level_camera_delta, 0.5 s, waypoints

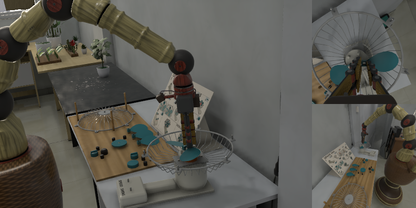R 68 548 1146, 4 100 4, -9 4 -100, 14. Base. Camera 1476, -3 33 94, 100 8 0

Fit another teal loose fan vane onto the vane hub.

R495512501500501500497 B500500500
